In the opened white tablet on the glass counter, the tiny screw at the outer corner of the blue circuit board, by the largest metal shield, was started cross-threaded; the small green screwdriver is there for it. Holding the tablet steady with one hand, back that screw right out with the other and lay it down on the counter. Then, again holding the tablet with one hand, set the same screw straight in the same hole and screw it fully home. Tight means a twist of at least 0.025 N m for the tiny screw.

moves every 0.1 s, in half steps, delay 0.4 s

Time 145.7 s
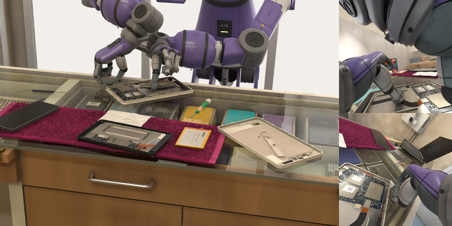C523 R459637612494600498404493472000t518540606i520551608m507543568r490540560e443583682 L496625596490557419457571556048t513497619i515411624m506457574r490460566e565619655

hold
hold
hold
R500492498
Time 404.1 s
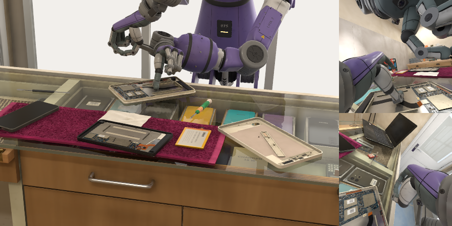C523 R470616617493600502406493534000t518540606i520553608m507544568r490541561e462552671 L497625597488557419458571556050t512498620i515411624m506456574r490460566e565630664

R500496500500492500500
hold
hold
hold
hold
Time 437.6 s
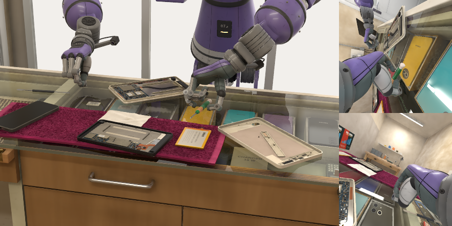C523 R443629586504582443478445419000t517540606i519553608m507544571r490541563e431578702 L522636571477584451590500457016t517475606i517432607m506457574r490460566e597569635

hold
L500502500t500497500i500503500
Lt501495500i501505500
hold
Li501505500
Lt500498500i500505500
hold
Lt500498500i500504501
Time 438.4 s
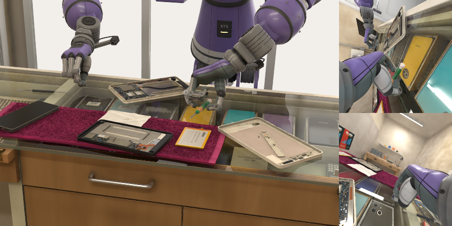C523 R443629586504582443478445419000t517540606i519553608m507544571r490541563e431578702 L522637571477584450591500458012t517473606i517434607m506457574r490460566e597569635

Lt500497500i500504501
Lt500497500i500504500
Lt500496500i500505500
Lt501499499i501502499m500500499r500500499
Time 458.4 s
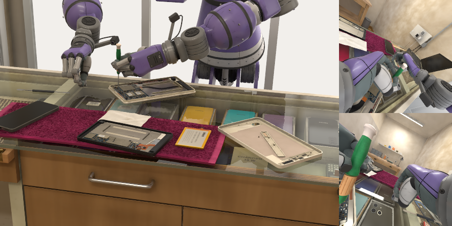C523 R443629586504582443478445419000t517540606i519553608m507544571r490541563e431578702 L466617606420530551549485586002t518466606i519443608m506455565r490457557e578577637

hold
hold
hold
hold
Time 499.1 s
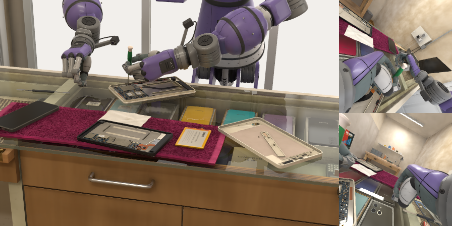C523 R443629586504582443478445419000t517540606i519553608m507544571r490541563e431578702 L473617606418519555550477583002t518466606i519443608m506455565r490457557e584579636

L498500498
L496500498
L496500500
hold
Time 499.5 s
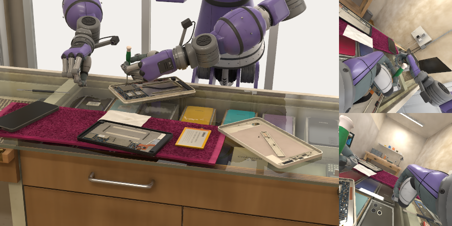C523 R443629586504582443478445419000t517540606i519553608m507544571r490541563e431578702 L472617605418519555550477583002t518466606i519443608m506455565r490457557e583579636

hold
hold
hold
hold
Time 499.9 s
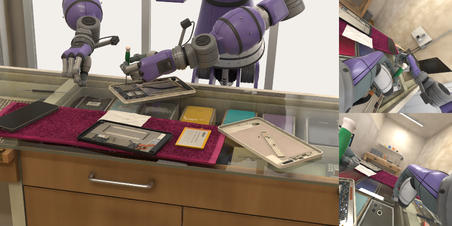C523 R443629586504582443478445419000t517540606i519553608m507544571r490541563e431578702 L472617605418519555550477583002t518466606i519443608m506455565r490457557e582579636

hold
hold
hold
hold
L500500498
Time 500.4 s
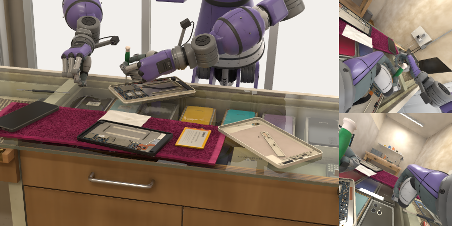C523 R443629586504582443478445419000t517540606i519553608m507544571r490541563e431578702 L471617605418519555550477583002t518466606i519443608m506455565r490457557e582579636

L498500498
hold
L498500498
L498500498
L498500498
L498500498
hold
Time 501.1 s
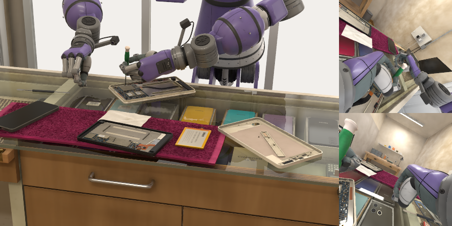C523 R443629586504582443478445419000t517540606i519553608m507544571r490541563e431578702 L471617605418519555551477583002t518466606i519443608m506455565r490457557e582579636

hold
hold
hold
hold
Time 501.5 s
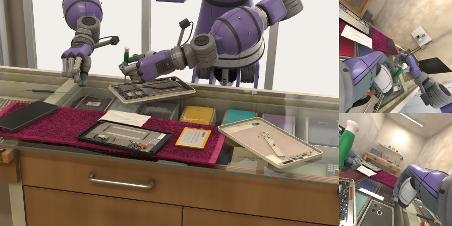C523 R443629586504582443478445419000t517540606i519553608m507544571r490541563e431578702 L471617604418519555550477583002t518466606i519443608m506455565r490457557e581579636

hold
hold
hold
hold
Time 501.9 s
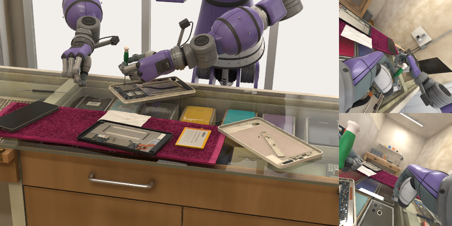C523 R443629586504582443478445419000t517540606i519553608m507544571r490541563e431578702 L471617604418519555550477583002t518466606i519443608m506455565r490457557e581579636

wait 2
L502498500
L502496500
L500494500
L496496502
L494500504
L492500504
L494502504
L496502502
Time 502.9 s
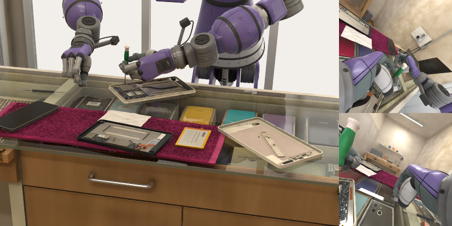C523 R443629586504582443478445419000t517540606i519553608m507544571r490541563e431578702 L471617604418519555550477583002t518466606i519443608m506455565r490457557e581579636

L498504502
L500504500
hold
L500502498
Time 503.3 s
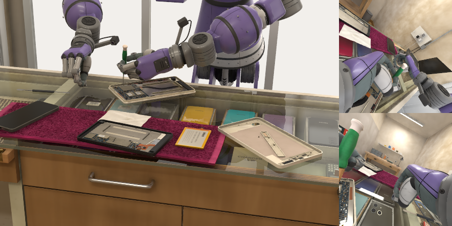C523 R443629586504582443478445419000t517540606i519553608m507544571r490541563e431578702 L470617605418519555550477583002t518466606i519443608m506455565r490457557e581579637

L502500498
L502500498
hold
L500500498
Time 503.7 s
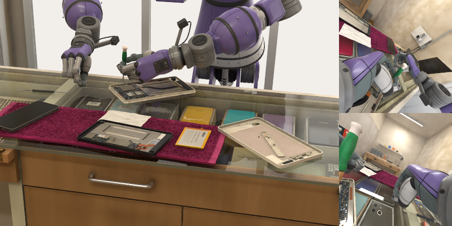C523 R443629586504582443478445419000t517540606i519553608m507544571r490541563e431578702 L470617605418519555550477583002t518466606i519443608m506455565r490457557e580579637

L500500498
hold
hold
hold
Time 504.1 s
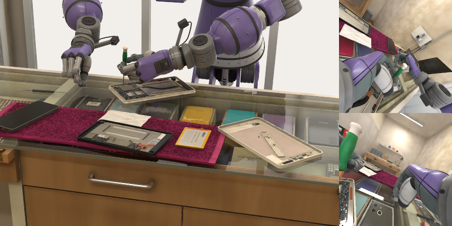C523 R443629586504582443478445419000t517540606i519553608m507544571r490541563e431578702 L470617605418519555550477583002t518466606i519443608m506455565r490457557e580579637

hold
hold
L498498502
L496496502
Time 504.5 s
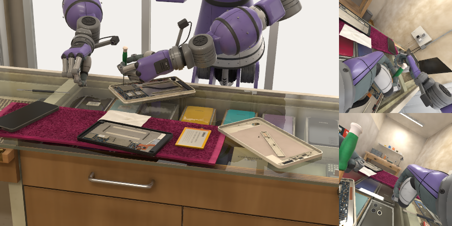C523 R443629586504582443478445419000t517540606i519553608m507544571r490541563e431578702 L470617604418519555550477583002t518466606i519443608m506455565r490457557e580579637

L496494500
L496496498
L494498496
hold
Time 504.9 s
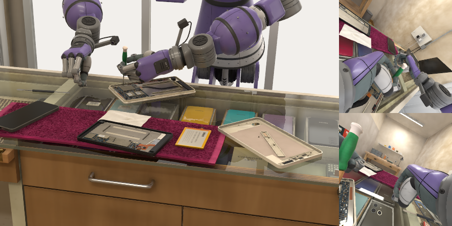C523 R443629586504582443478445419000t517540606i519553608m507544571r490541563e431578702 L470617605418519555550477583002t518466606i519443608m506455565r490457557e580579637

hold
hold
hold
hold
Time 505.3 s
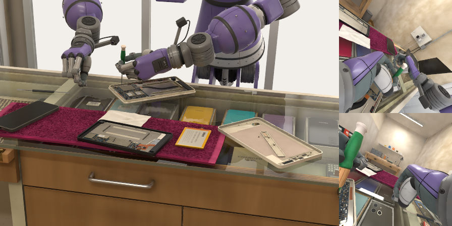C523 R443629586504582443478445419000t517540606i519553608m507544571r490541563e431578702 L468616604418519555550477583002t518466606i519443608m506455565r490457557e579579637

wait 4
L506498498
L510500496
L512500496
L510502500
L506502500
hold
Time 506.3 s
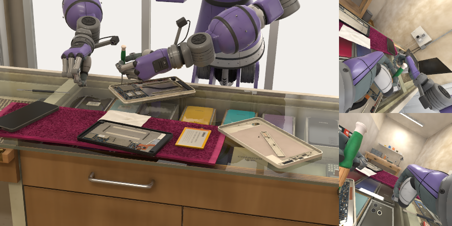C523 R443629586504582443478445419000t517540606i519553608m507544571r490541563e431578702 L469616604418519554550477583002t518466606i519443608m506455565r490457557e579579637

L502504500
L500504500
hold
L498500502
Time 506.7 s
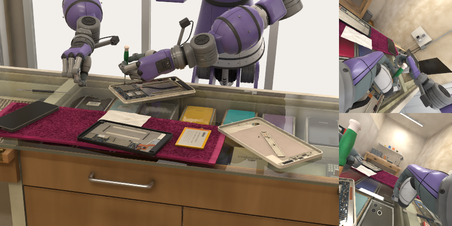C523 R443629586504582443478445419000t517540606i519553608m507544571r490541563e431578702 L471617604418519555550477583002t518466606i519443608m506455565r490457557e581579636

hold
L500500502
hold
hold
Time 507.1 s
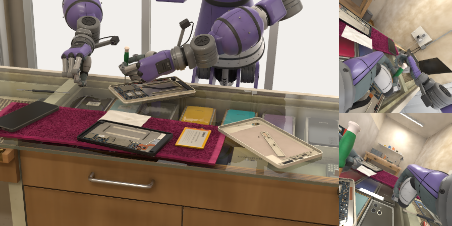C523 R443629586504582443478445419000t517540606i519553608m507544571r490541563e431578702 L471617604418519555550477583002t518466606i519443608m506455565r490457557e581579636

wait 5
L500498500
L500496498
L498494498
L492496498
L488498500
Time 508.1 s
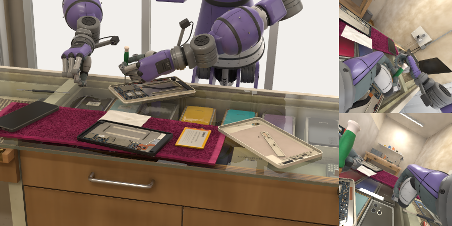C523 R443629586504582443478445419000t517540606i519553608m507544571r490541563e431578702 L471617604418519555550477583002t518466606i519443608m506455565r490457557e581579636

L490500500
hold
hold
hold
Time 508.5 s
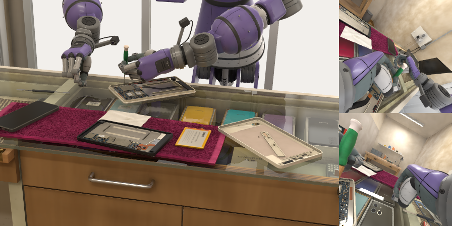C523 R443629586504582443478445419000t517540606i519553608m507544571r490541563e431578702 L470616604418519555550477583002t518466606i519443608m506455565r490457557e580578637

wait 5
L504500500
L508500500
L508500500
L508502500
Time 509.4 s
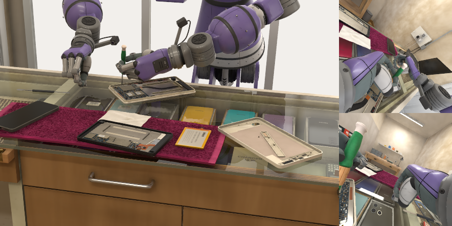C523 R443629586504582443478445419000t517540606i519553608m507544571r490541563e431578702 L469616604418519555550477583002t518466606i519443608m506455565r490457557e579579637

hold
L502504500
hold
L500502500
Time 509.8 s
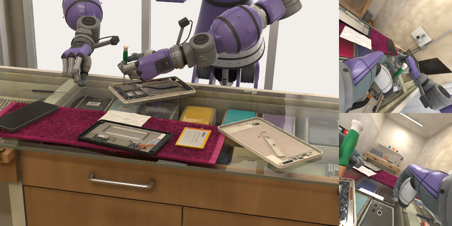C523 R443629586504582443478445419000t517540606i519553608m507544571r490541563e431578702 L470616604418519554550477583002t518466606i519443608m506455565r490457557e580579637

hold
L500502502
hold
L498500502
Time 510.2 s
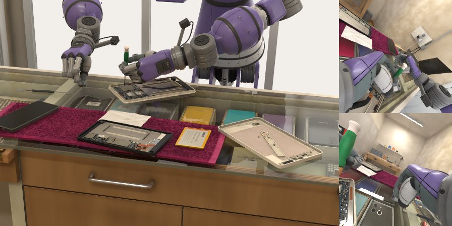C523 R443629586504582443478445419000t517540606i519553608m507544571r490541563e431578702 L471617603418519555550477583002t518466606i519443608m506455565r490457557e581579636

hold
L500500502
hold
hold
hold
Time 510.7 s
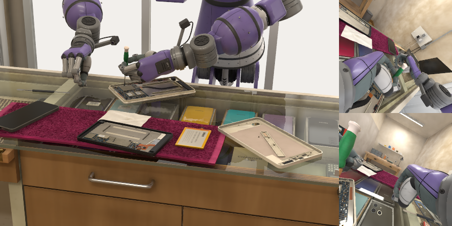C523 R443629586504582443478445419000t517540606i519553608m507544571r490541563e431578702 L471617604418519555550477583002t518466606i519443608m506455565r490457557e581579636

hold
hold
hold
hold
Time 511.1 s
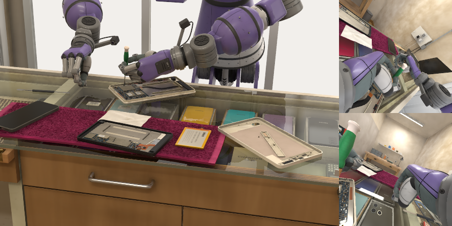C523 R443629586504582443478445419000t517540606i519553608m507544571r490541563e431578702 L471617604418519555550477583002t518466606i519443608m506455565r490457557e581579636

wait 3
L500498498
L500496498
L500494498
L498494498
L494492498
L490490496
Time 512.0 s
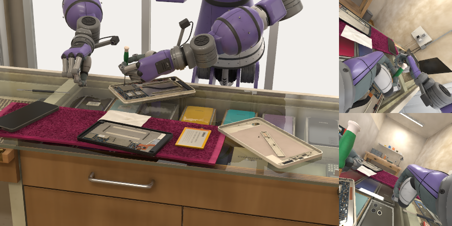C523 R443629586504582443478445419000t517540606i519553608m507544571r490541563e431578702 L471617604418519555550477583002t518466606i519443608m506455565r490457557e581579636

L488490496
L490492498
hold
hold
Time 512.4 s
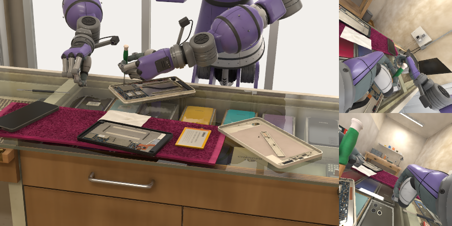C523 R443629586504582443478445419000t517540606i519553608m507544571r490541563e431578702 L470616603418519555550477583002t518466606i519443608m506455565r490457557e580578637

hold
hold
hold
hold
